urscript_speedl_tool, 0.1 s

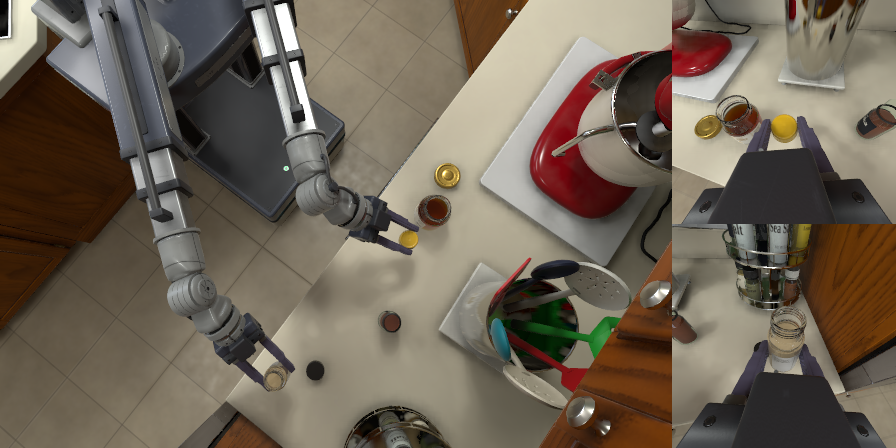R -110 863 -149, 53 57 -63, -77 0 -64, 42. L 148 876 112, 74 62 -24, -30 -1 -95, 38. Camera 1887, 0 99 16, 100 0 0

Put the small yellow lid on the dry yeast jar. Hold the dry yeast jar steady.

speedl(in_tool([-0.018, -0.058, -0.008, 0.18, -0.01, -0.14]), a=5) # right
rq_move(152) # right
speedl(in_tool([0.047, 0.100, 0.010, -0.46, 0.12, 0.34]), a=5) # left
rq_move(255) # left
